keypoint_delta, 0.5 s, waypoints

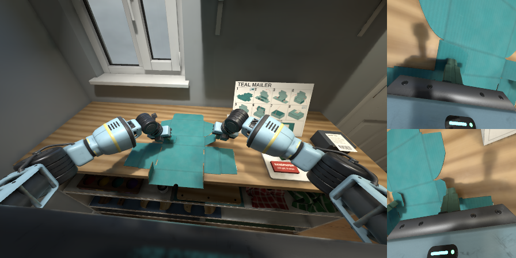R 132 503 479, -17 89 43, 97 23 -9, 0. L -145 542 500, 27 88 39, 96 -25 -9, 0. Base. Head 5 43. Camera 564, 0 68 73, 100 0 0

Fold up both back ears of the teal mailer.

R433510506497498501497498501 L501503500505499499496501500 B500500500
